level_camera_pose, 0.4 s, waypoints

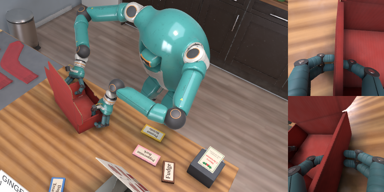R -248 1105 1016, -17 60 -78, -82 35 45, 38, tips 0 -31 130, 12 25 130, -12 24 129. L -102 1113 841, -38 90 -24, -61 -4 79, 4, tips 0 12 128, 12 -10 129, -12 -10 129. Base. Camera 1128, 9 72 68, 99 -12 0
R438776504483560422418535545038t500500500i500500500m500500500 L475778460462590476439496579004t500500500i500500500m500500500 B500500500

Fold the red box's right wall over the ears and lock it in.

R438775505495559419419545537024t500502500i500498500m500499501 L475781460463590477439496579000t500488492i500511495m500510495
